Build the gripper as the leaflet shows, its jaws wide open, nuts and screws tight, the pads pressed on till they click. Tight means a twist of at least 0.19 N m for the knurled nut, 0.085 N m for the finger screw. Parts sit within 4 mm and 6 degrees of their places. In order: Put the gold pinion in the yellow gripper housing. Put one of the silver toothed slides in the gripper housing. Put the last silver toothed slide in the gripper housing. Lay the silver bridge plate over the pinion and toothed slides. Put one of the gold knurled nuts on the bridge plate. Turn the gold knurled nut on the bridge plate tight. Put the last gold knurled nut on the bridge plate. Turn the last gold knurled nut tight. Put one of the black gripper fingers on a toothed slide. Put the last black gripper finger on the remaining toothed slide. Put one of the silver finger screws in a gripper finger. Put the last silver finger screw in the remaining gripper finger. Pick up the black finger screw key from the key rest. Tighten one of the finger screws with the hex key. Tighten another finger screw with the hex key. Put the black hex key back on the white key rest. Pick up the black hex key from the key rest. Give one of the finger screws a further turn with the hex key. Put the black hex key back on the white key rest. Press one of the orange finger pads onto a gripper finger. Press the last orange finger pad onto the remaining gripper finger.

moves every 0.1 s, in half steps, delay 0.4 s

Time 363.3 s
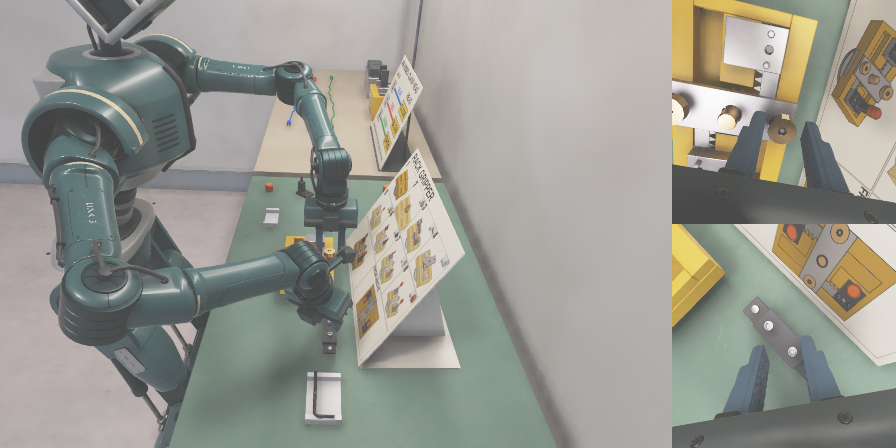C532 R503668426522590537586500448030e432602363 L501659472500600500600500501033e477585540

hold
hold
L502500500500524500500
L502500500500564500500
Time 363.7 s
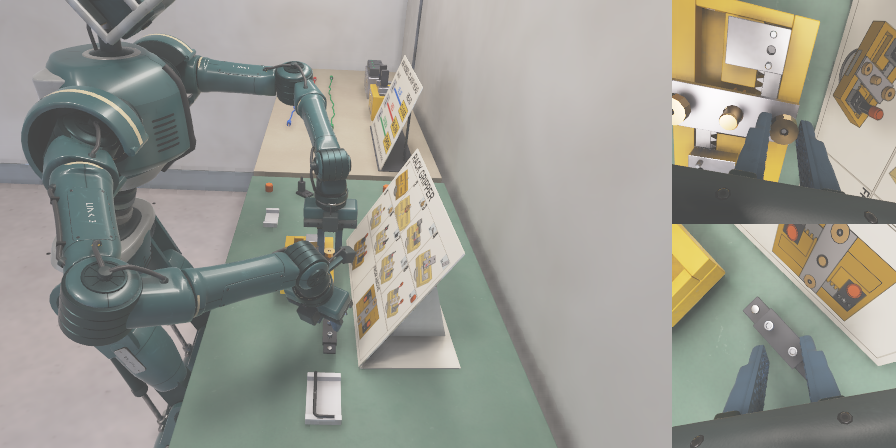C532 R503668426522590537586500448030e432602363 L500659472500600500600500501024e477585540

L502500500500590502500
L502500500502598502500
L502500500502600502500
L502500500502600502500
L502500502502598502500
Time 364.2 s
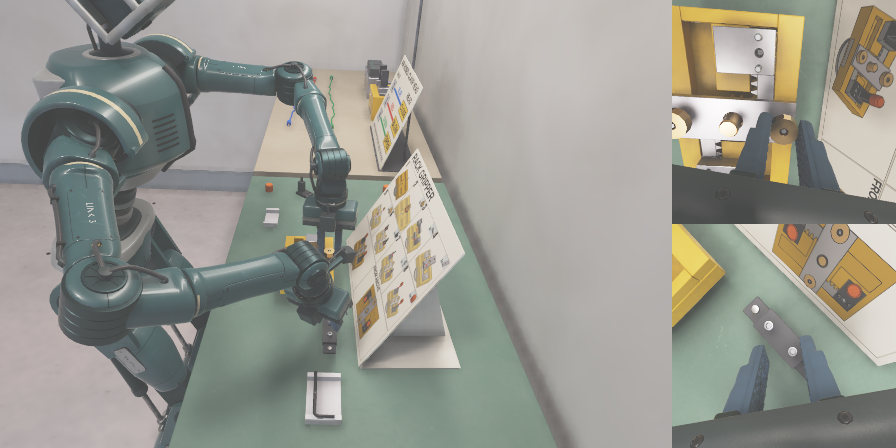C532 R503668426522590537586500448030e432602363 L500659472500600500598500479023e477585541

L502500502502598502500
L502500502502600502500
L502500502504600502500
L502500502504600502500
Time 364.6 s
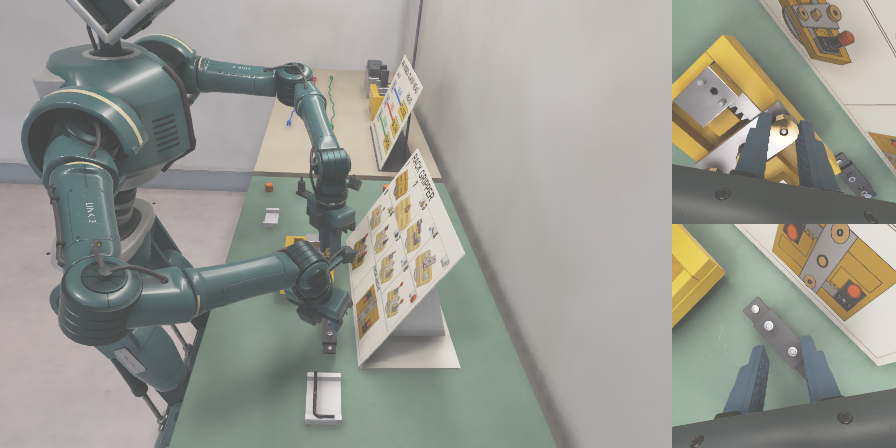C532 R503668426522590537586500448030e432602363 L500659472500600500548499413023e477586541

L502500502504600502500
L502500502502598500500
L502500502502598500500
L502500502502600500500
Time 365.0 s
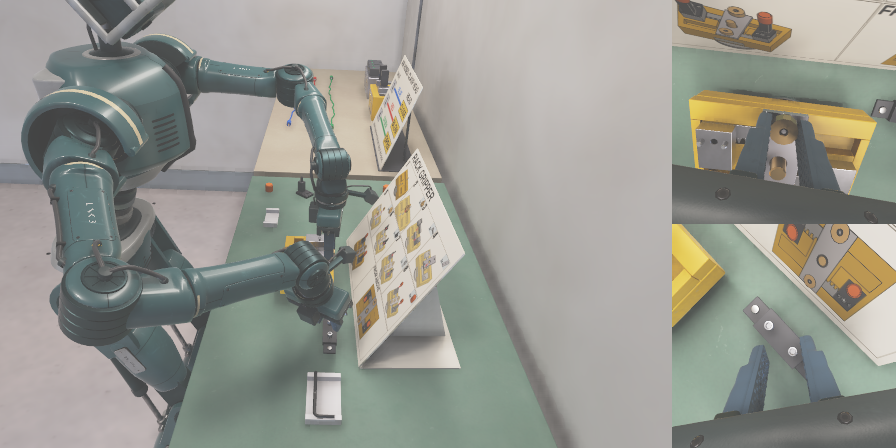C532 R503668426522590537586500448030e432602363 L501659472500600499475499403023e477587541

L502500502502600500500
L502500502504600502500
L502500502504600502500
L502500502502598500500
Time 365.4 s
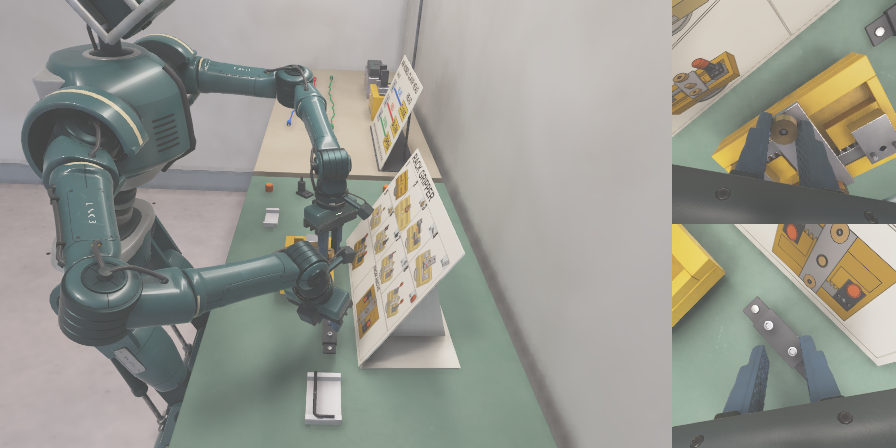C532 R503668426522590537586500448030e432602363 L500659472500600499415499447023e477587541

L502500502502598500500
L502500502502600502500
L502500502502600502500
L502500502502590502500
